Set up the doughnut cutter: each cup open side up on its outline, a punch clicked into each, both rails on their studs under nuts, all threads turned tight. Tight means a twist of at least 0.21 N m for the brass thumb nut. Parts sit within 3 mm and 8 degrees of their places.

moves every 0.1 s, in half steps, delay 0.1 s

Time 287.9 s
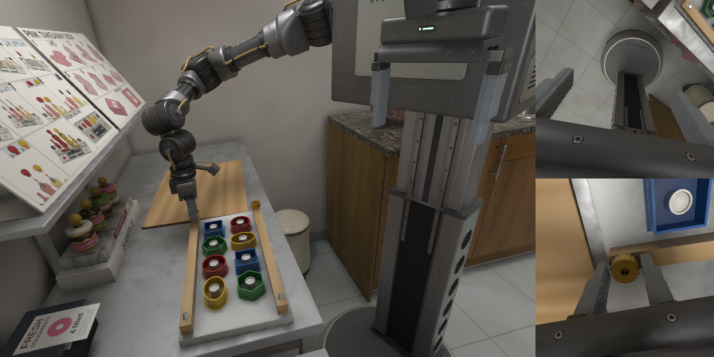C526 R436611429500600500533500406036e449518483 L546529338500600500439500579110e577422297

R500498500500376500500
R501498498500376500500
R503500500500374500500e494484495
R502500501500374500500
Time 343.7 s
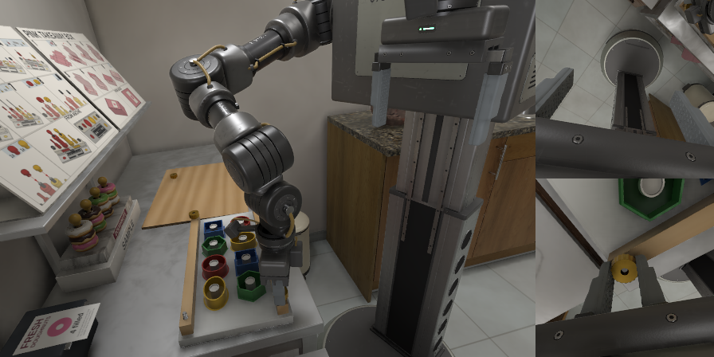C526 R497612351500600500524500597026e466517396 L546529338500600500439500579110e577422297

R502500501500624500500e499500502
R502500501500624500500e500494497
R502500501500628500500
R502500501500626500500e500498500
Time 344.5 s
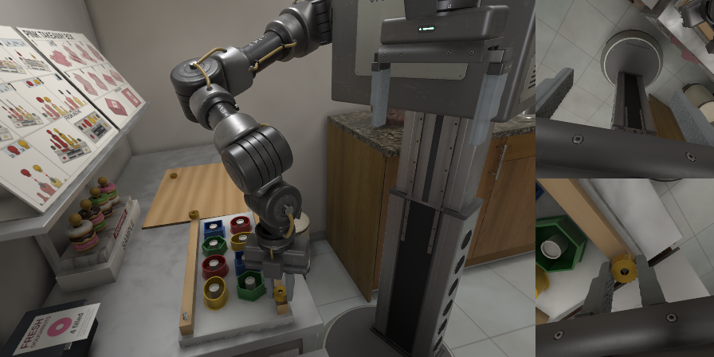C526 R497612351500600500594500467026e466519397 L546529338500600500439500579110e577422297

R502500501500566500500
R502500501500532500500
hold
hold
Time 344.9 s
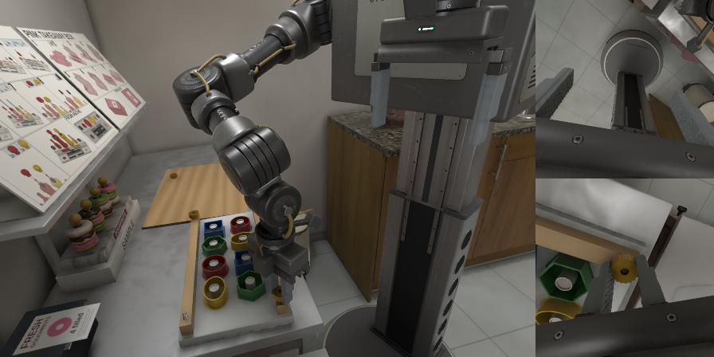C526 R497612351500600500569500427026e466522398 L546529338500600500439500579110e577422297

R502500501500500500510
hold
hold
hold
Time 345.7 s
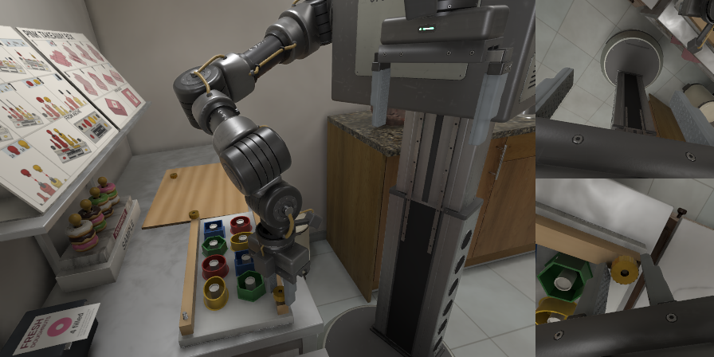C526 R497612352500600500574500433036e466522398 L546529338500600500439500579110e577422297

R500500500500392500500
R500498500500380500500
R500498500500374500500
R500498500500374500500
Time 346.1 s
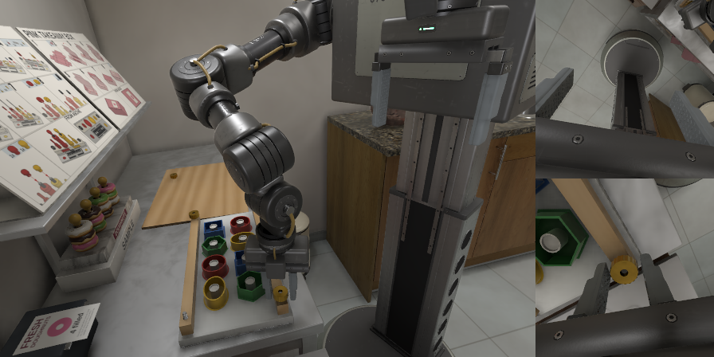C526 R497612351500600500600500498036e466517396 L546529338500600500439500579110e577422297

R500500500500374500500e502466486
R500500500500376500500
R500500500500376500500e505462481
R500500500500374500500
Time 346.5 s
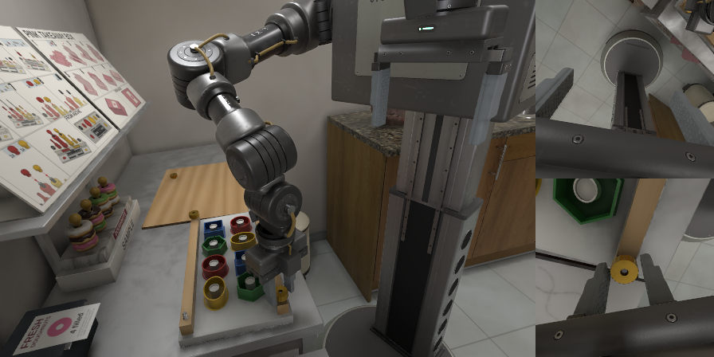C526 R497612351500600500569500572036e466511393 L546529338500600500439500579110e577422297

R500498500500372500500
R500498500500374500500
R500498500500376500500e506480490
R500500500500374500500
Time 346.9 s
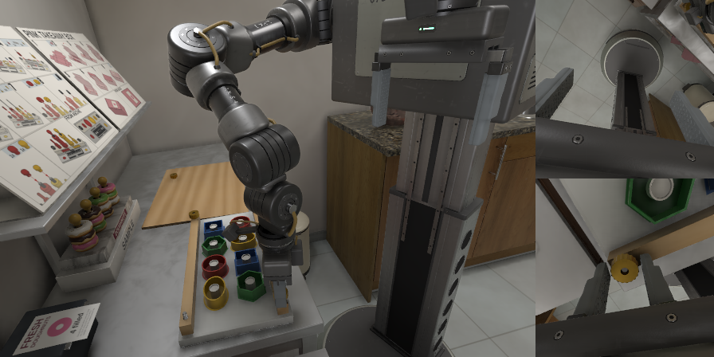C526 R497612351500600500493500600036e467505390 L546529338500600500439500579110e577422297

R499500502500374500500e500496500
R500500500500374500500e499502502
R502502501500376500500e499502502
R500500500500374500500e500500500
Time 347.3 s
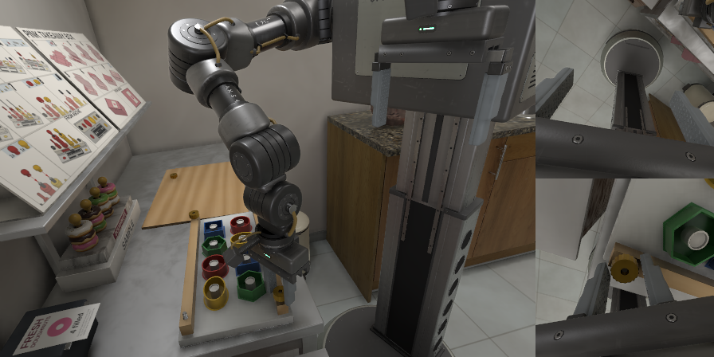C526 R497612351500600500422500563036e468503389 L546529338500600500439500579110e577422297

R500498500500374500500e499502502
R500500500500374500500e500502500
R500500500500376500500e500502500
R500500500500384500500
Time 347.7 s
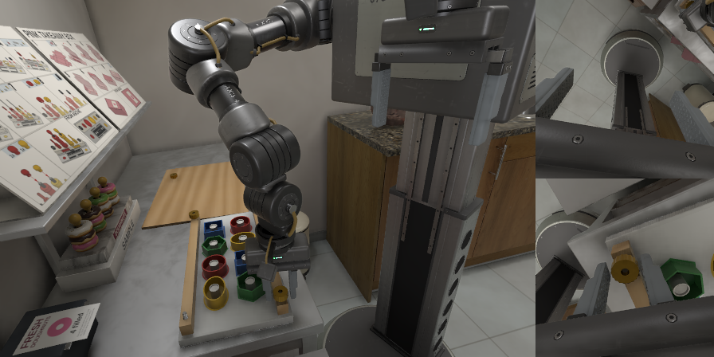C526 R497612351500600500401500485036e468503389 L546529338500600500439500579110e577422297

R500500500500400500500e500502500
R500500500500432500500e497508503
R502500501500468500500
hold
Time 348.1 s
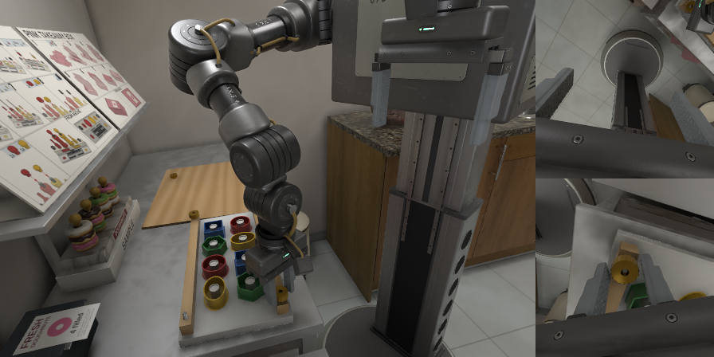C526 R497612351500600500426500433036e468504389 L546529338500600500439500579110e577422297

R499500502500498500464
R499500502500500500500
hold
hold
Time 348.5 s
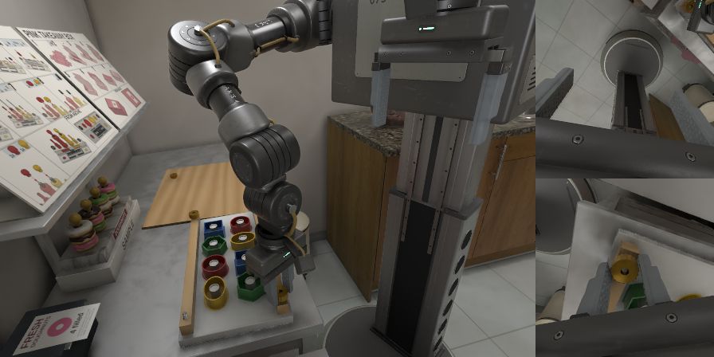C526 R497612351500600500427500431026e468504389 L546529338500600500439500579110e578422297

hold
R500500500500518500500
R500500500500544500500
R500500500500576500500
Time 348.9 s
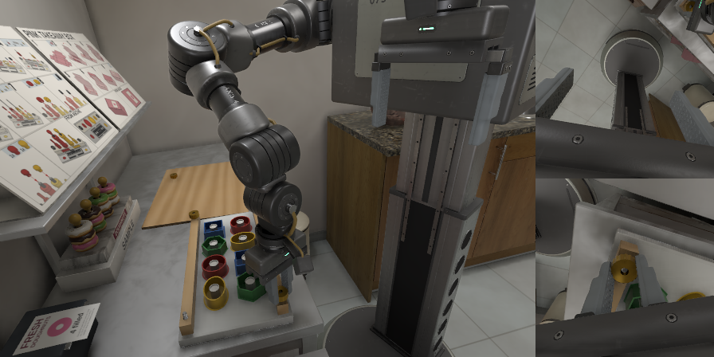C526 R497612351500600500423500437026e468504390 L546529338500600500439500579110e578423297

R500500500500602500500
R500500500500616500500
R500500500500622500500
R500500500500624500500
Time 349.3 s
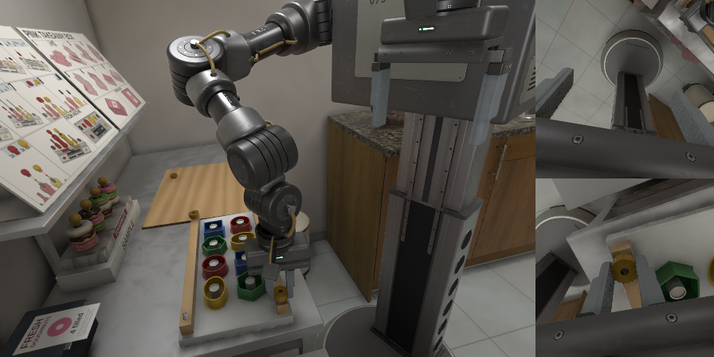C526 R497612351500600500400500498026e466509392 L546529338500600500439500579110e578423297

R500500500500624500500
R500500500500624500500
R500500500500624500500e500522513
R500500500500624500500e500506506
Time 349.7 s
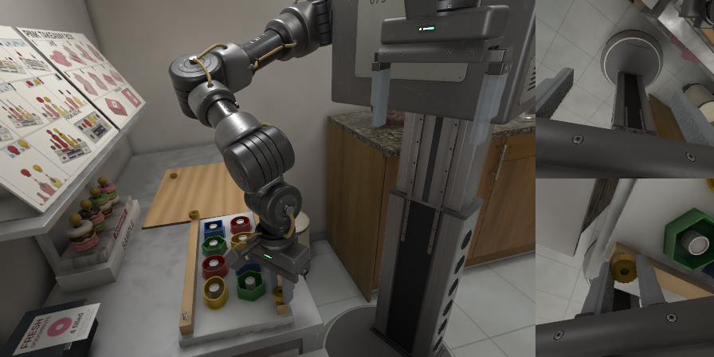C526 R497612351500600500431500572026e466516396 L546529338500600500439500579110e578422297

R500500500500622500500e500500503
R500500500500624500500e499498502
R499500502500624500500e499502502
R499500502500624500500e499502502
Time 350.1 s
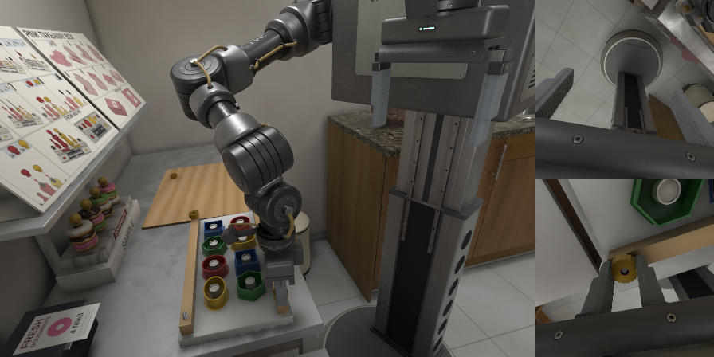C526 R497612351500600500505500600026e466517396 L546529338500600500439500579110e577422297

R499500502500624500500e499504502
R499500502500622500500e499500502
R499500502500622500500e500502500
R499500502500624500500e500498500
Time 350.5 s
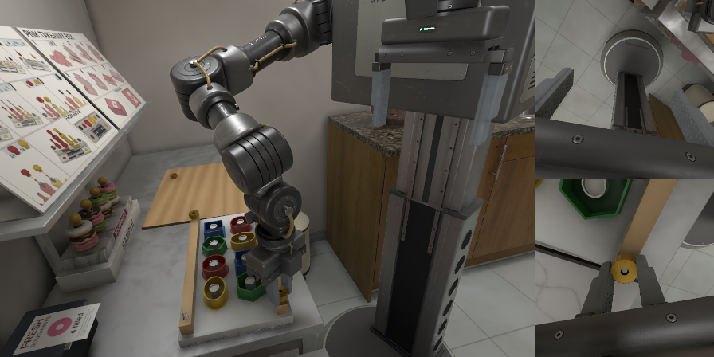C526 R497612351500600500576500565026e466518397 L546529338500600500439500579110e577422297

R499500502500624500500e500494497
R500500503500610500500e500494497
R500500503500590500500
R500500503500568500500
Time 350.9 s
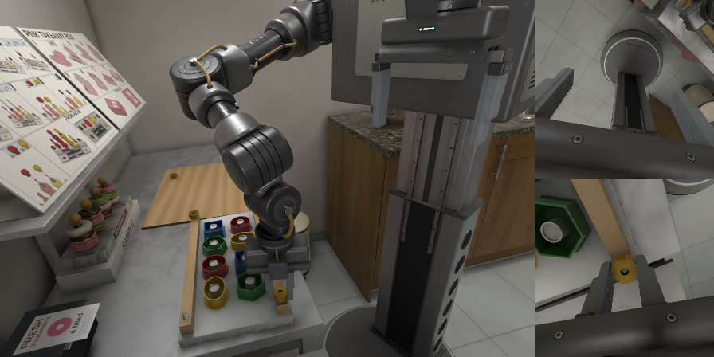C526 R497612351500600500600500495026e465517396 L546529338500600500439500579110e577422297

R500500503500556500500
R500500503500536500500
hold
hold
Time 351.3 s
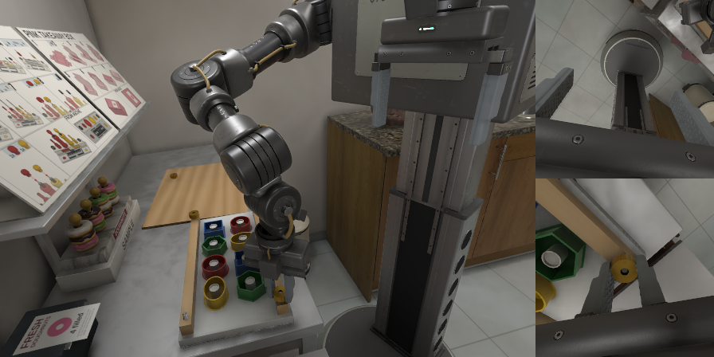C526 R497612351500600500593500463026e465519397 L546529338500600500439500579110e577422297

hold
R500500503500502500500
R500500503500506500500
R500500503500520500500
R500500503500530500500
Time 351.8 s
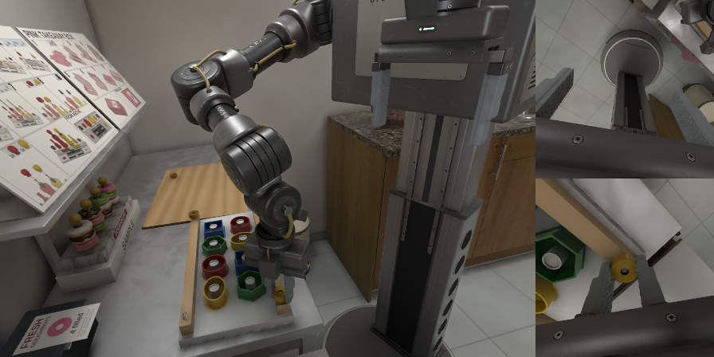C526 R497612351500600500592500461026e465520398 L546529338500600500439500579110e577422297

R500500503500526500500
hold
hold
hold
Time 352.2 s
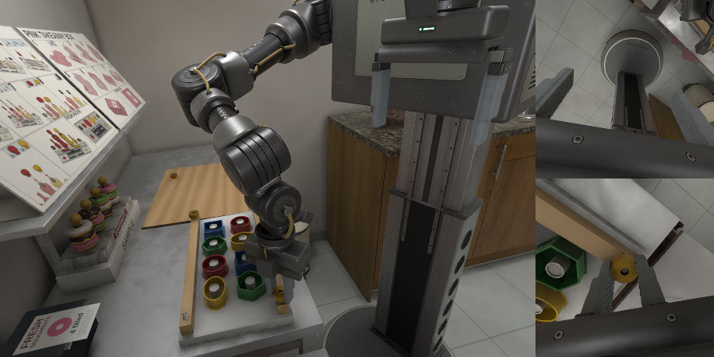C526 R497612351500600500586500448026e466521398 L546529338500600500439500579110e577422297

R500500503500502500511
hold
hold
hold
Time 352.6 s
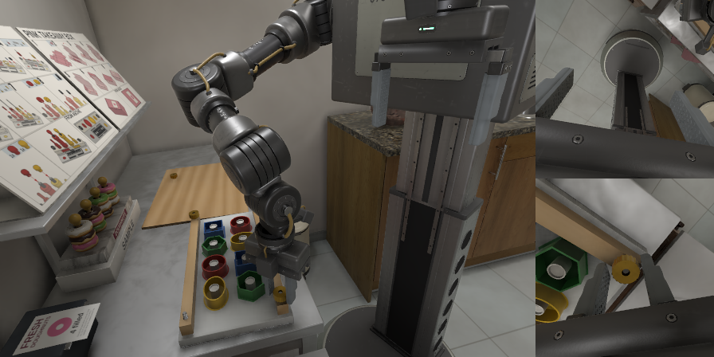C526 R497612352500600500585500447037e465521398 L546529338500600500439500579110e577422297

R501488498e499482492
R501470498e493456486
R491460514501496498500e482452500
R475470542503488500500e466464529
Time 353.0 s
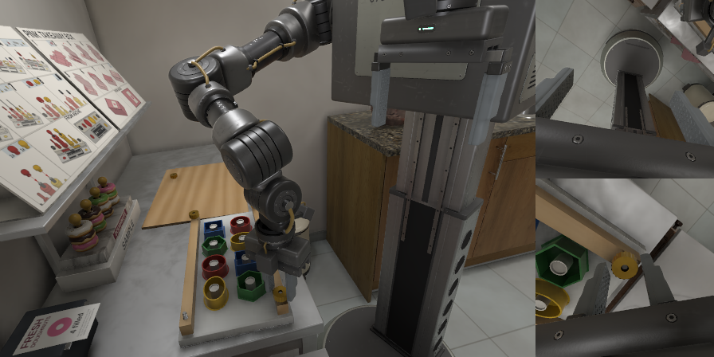C526 R497609351500600499585500447037e465518397 L546529338500600500439500579110e577422297

R457486573504478498505e451480558
R442496597504470498500e443482577
R434500609505468497500
R435500612505466497500
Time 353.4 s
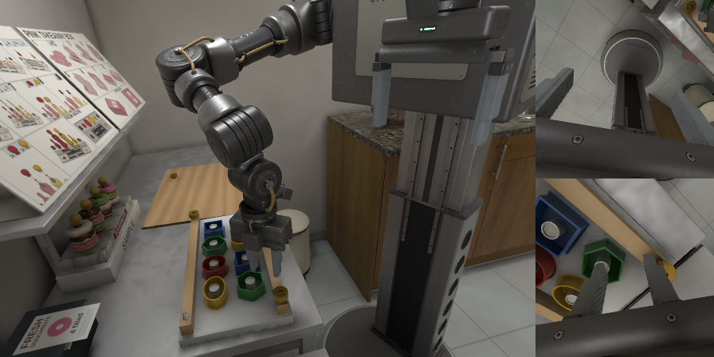C526 R488606366501600502592500461042e457512406 L546529338500600500439500579110e577422297

R435500612507466498500
R433500611506466500500
R434500609506468500500e465478598
R432500612506468500500e469476602
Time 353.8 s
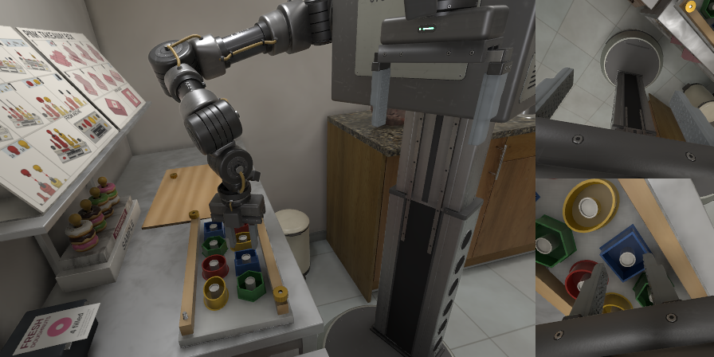C526 R475606387501600506598500482042e447510425 L546529338500600500439500579110e577422297

R433500611506468500500e475476604
R433500614506466500500e482480605
R436500611506466500500
R433500611507466501500
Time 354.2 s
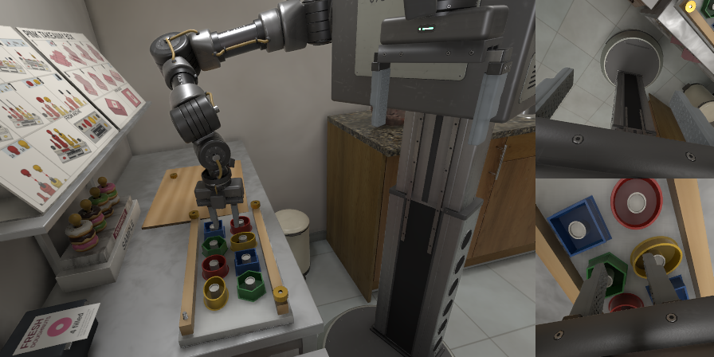C526 R463606408500600509600500504042e442505446 L546529338500600500439500579110e577422297

R430498611506466502500
R431498610506466502500
R432500612506466502500e510476600
R434500609506468502500
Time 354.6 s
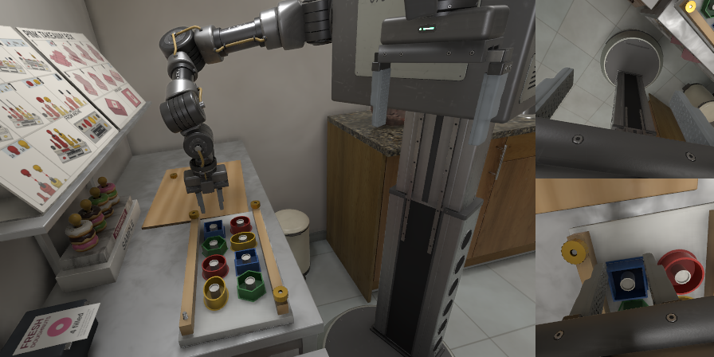C526 R449606429497599512597500526042e441502466 L546529338500600500439500579110e577422297

R434498609506468502500
R433500611506466502500
R431500610506466502500
R431500610505466504500e536498591
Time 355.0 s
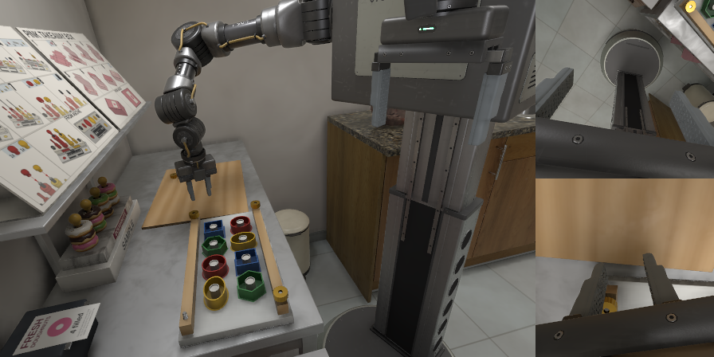C526 R437606450493599515589500546042e445498485 L546529338500600500439500579110e577422297

R431498610505466504500
R431498610505466504500
R431498610505466504500
R433500608503466505500
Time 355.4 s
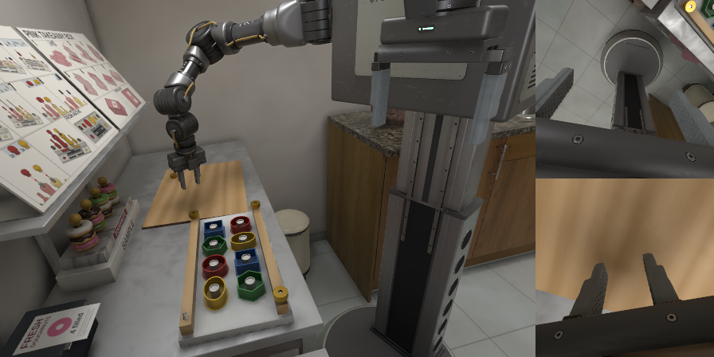C526 R423606471487598515576500565042e452498501 L546529338500600500439500579110e577422297

R433500608503466505500
R434498607503466505500
R433498608503466505500
R433498608503466505500
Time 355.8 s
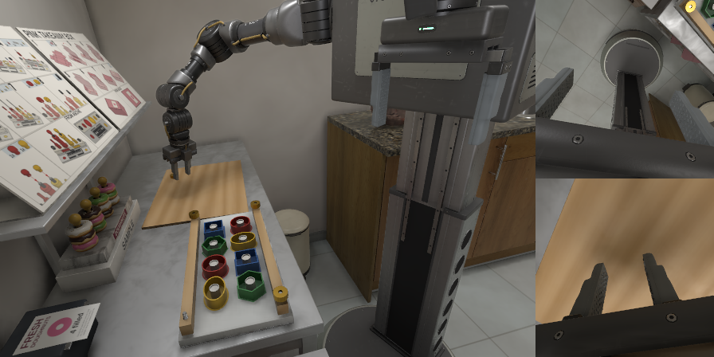C526 R410606492481597514560500580042e458497511 L546529338500600500439500579110e577422297

R430500608505466507500
R431500607505466507500
R436506601503468505500
R445518587502472504500
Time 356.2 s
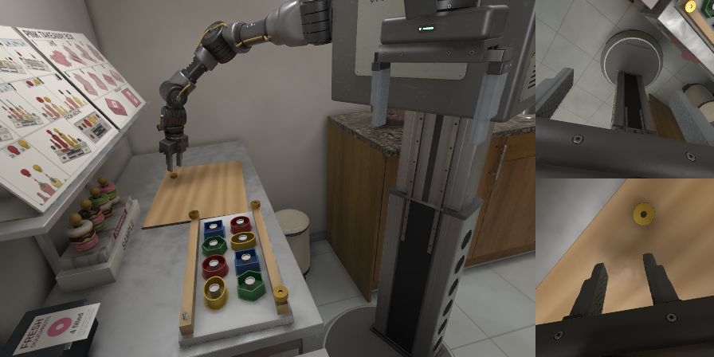C526 R397606513475596511541500591042e461498514 L546529338500600500439500579110e577422297

R460530560502480504500
R477534533500488503500
R491528511
R499516502
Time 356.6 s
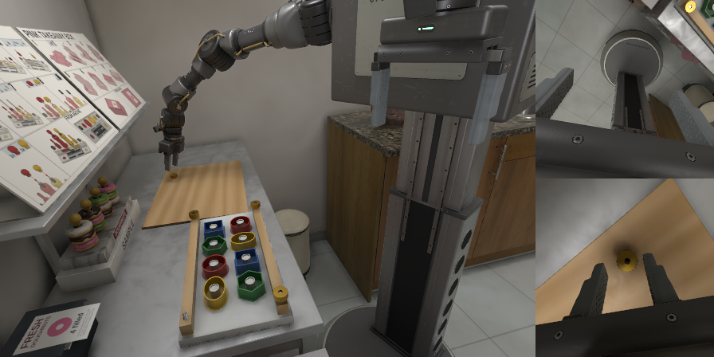C526 R390611524473596508529500596042e458504510 L546529338500600500439500579110e577422297

R500504500502500501500
R501500498
hold
R501502498
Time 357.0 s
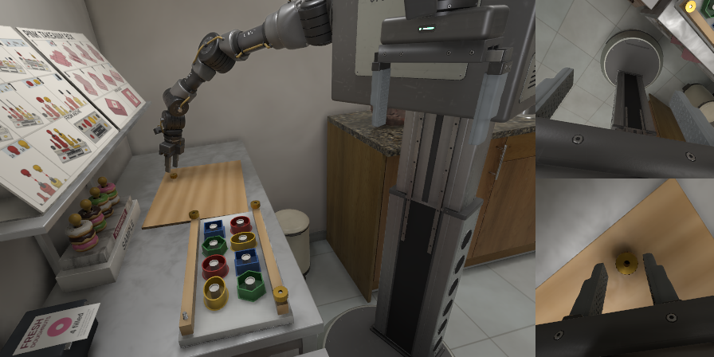C526 R390612524472596509529500596042e458506508 L546529338500600500439500579110e577422297

R500512500
R501524498
R503532500
R503536500
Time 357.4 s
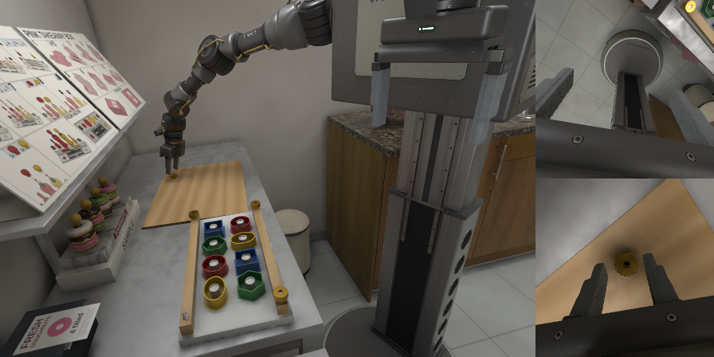C526 R390615524472596509529500596042e458507507 L546529338500600500439500579110e577422297

R500532500
R500526500
R500514500
hold
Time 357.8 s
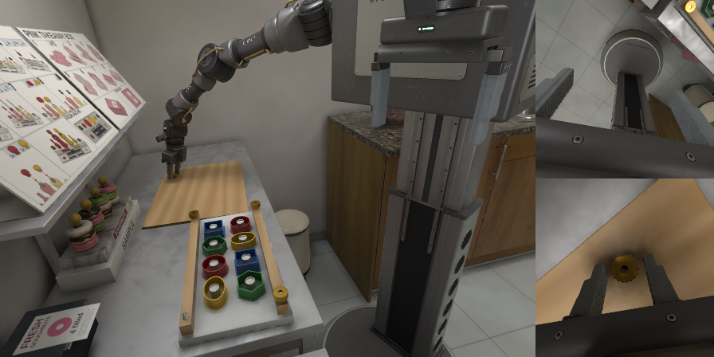C526 R390621524472596509529500596042e457513504 L546529338500600500439500579110e577422297

hold
R500498500500500500481
hold
hold
hold
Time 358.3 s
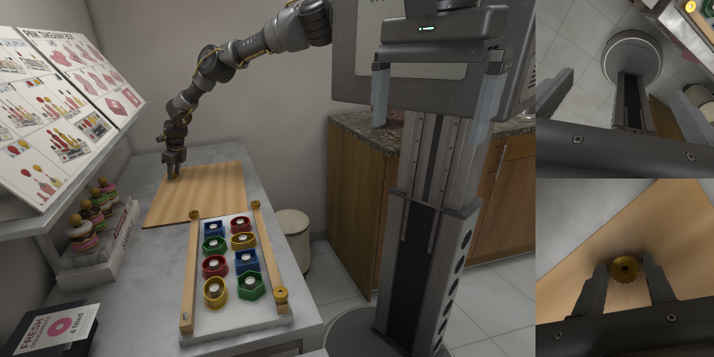C526 R390621524472596508529500596032e457514504 L546529338500600500439500579110e577422297

hold
R503500500
R503498500
R502488501
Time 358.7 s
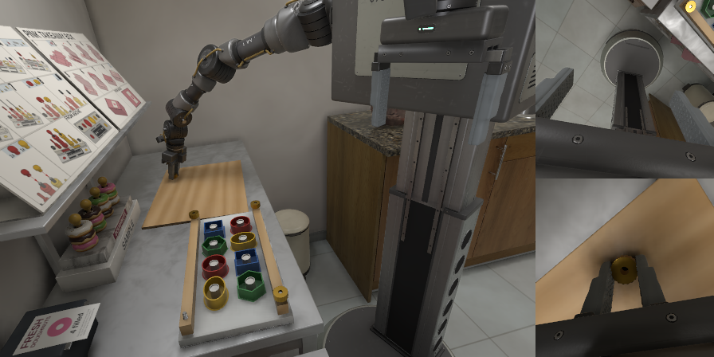C526 R390621524472596509529500596026e457514504 L546529338500600500439500579110e577422297

R500472500
R500452500
R501438496
R505432488500496500500
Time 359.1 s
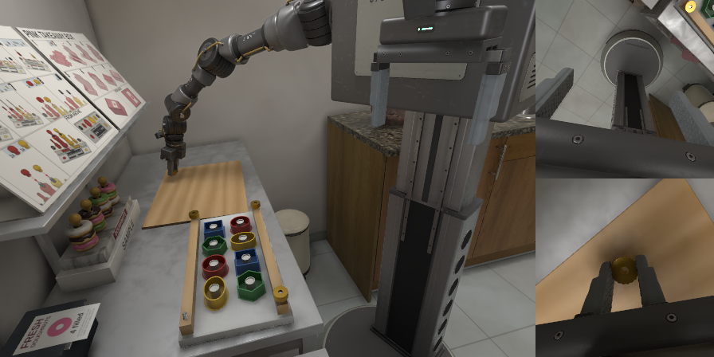C526 R390615524472596509529500596026e458509506 L545529338500600500439500579110e577422297

R509438471500490500500
R519456440500478500500
R526476413500468500500
R534490391498460499500
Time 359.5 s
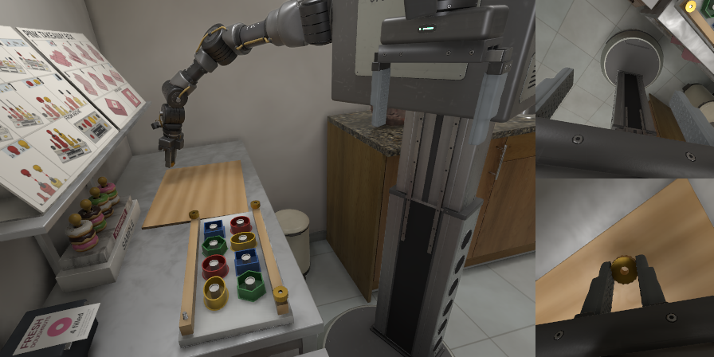C526 R393605517471595506520500598026e461500514 L546529338500600500439500579110e577422297

R537498385498460499500
R538500380498458499500
R538500380500458500500
R538498380500456500500
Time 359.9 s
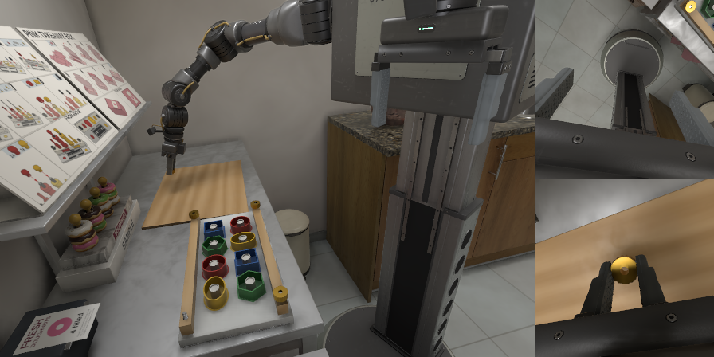C526 R399605495471596498493500600026e463497516 L546529338500600500439500579110e577422297

R538498380500458500500
R539500379498456499500e478498474
R539500379498456499500e473500464
R539500382500458500500e471502460
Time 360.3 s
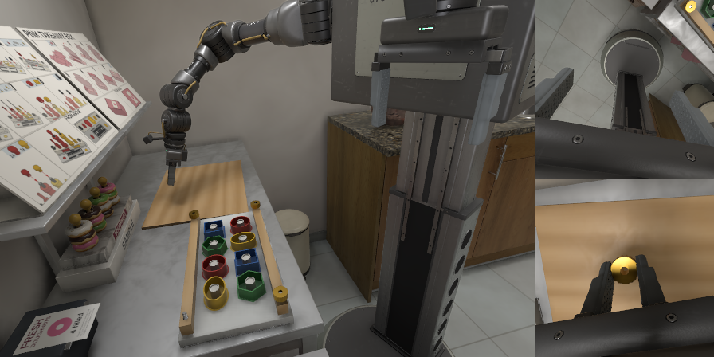C526 R407605472473596490465500594026e460497513 L546529338500600500439500579110e577422297

R539500382500458500500e471502457
R540500384500458500500e467502449
R538498383498458499500
R539498382500458500500
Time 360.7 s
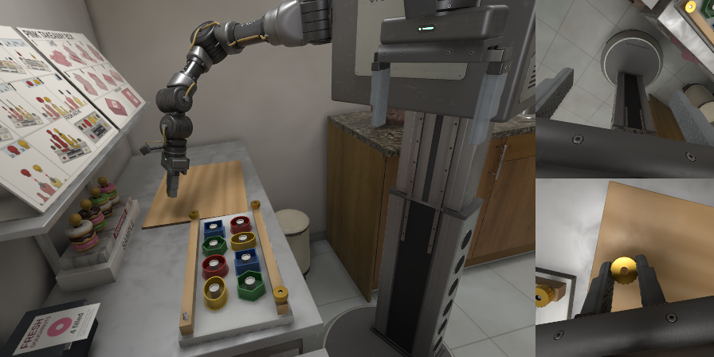C526 R414604449476596483440500580026e454498505 L546529338500600500439500579110e577422297

R541500383500456500500
R541500383500456500500
R541500383498458499500
R541498383498458499500e470502415
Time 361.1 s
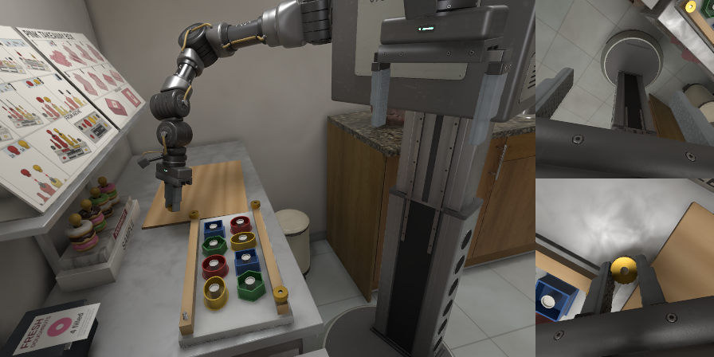C526 R422605427482596477420500559026e448499492 L546529338500600500439500579110e577422297

R541498383500458500500
R541498383500456500500
R541500383500458500500
R541500383500458500500
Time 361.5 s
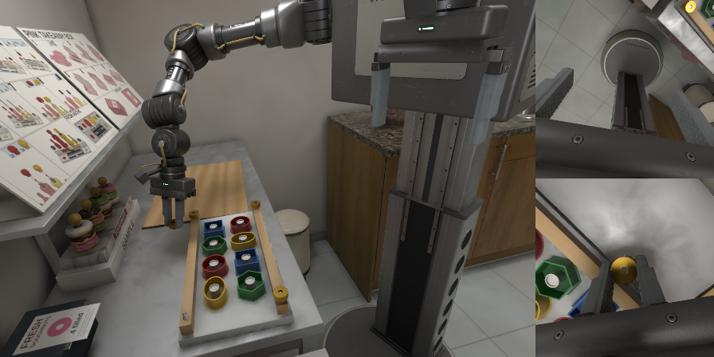C526 R430605404490596473406500535026e443500475 L546529338500600500439500579110e577422297

R541498383500458500500
R542498384500456500500e496502390
R542498384500456500500e502498389
R540498384499458502500e508500384
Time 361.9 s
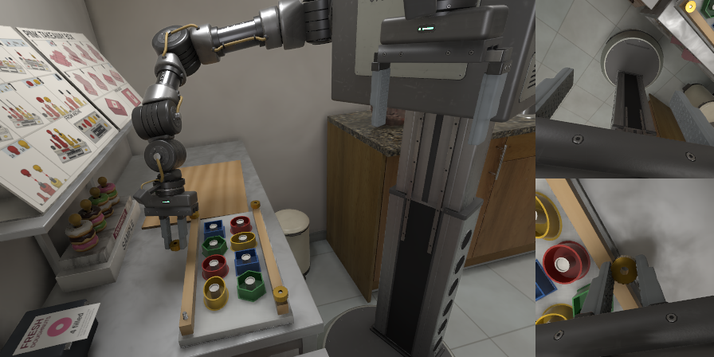C526 R438605382498596471400500507026e441501455 L546529338500600500439500579110e577422297

R541498386499458502500
R542498384500458500500
R541500389500458500500
R537500397498462499500
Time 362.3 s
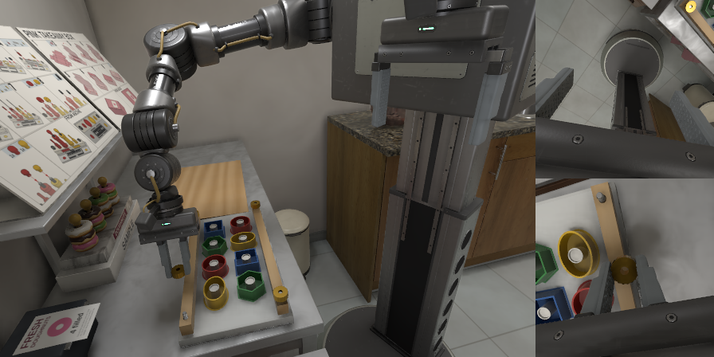C526 R446605360506596472402500479026e443501433 L546529338500600500439500579110e576422297

R532502412500468500500
R524508437500476500500
R515510460499484502500
R504508483
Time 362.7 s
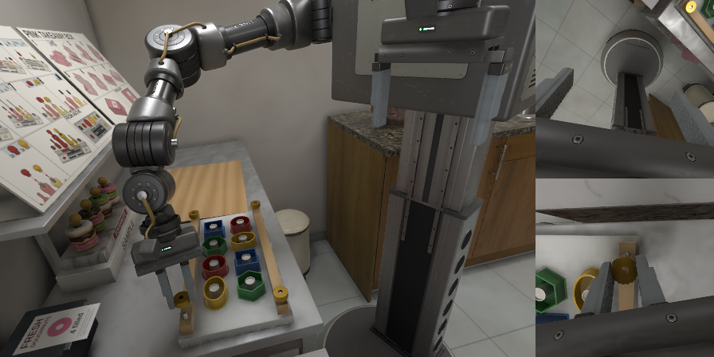C526 R452606344512596474409500459026e450503415 L546529338500600500439500579110e576422297

R500502494
hold
hold
hold
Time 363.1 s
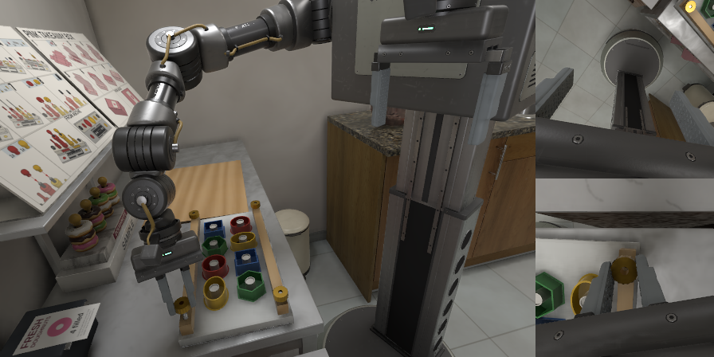C526 R452606343512596473409500457026e451504412 L546529338500600500439500579110e576422297

R500506500
R502512501
R502518501
R500516500
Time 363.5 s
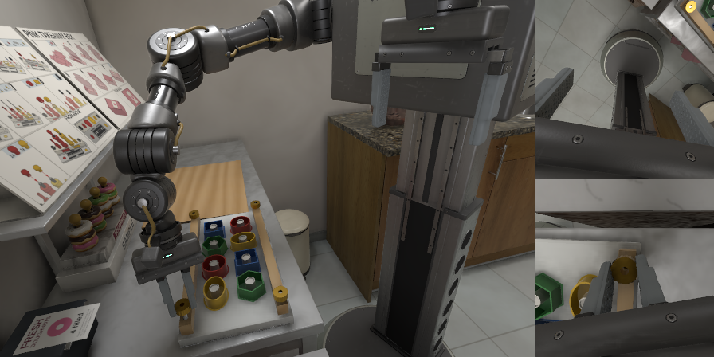C526 R452608343512596473409500458026e452505412 L546529338500600500439500579110e576422297

R500514500
R500512500
R500508500
hold
